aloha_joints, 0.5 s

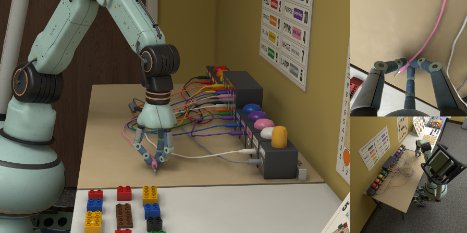R joints 72 22 98 14 57 -69, 167 -468 762, -4 1 -100, 98 -18 -4, 7, tips 0 -13 146, 8 8 144, -3 8 142. Torso joints 26. Base. Camera -372 -1710 1292, 41 86 -29, 90 -43 1
[1.264, 0.388, 1.718, 0.242, 0.996, -1.208, 0.05, 0.000, -0.013, 0.146, 0.008, 0.008, 0.144, -0.003, 0.008, 0.142, 0.026, 0.000, 0.000, 0.000]

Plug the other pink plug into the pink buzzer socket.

[1.217, 0.354, 1.637, 0.226, 1.099, -1.438, 0.05, 0.000, 0.008, 0.134, -0.012, -0.007, 0.129, 0.011, -0.007, 0.129, 0.026, 0.000, 0.000, 0.000]
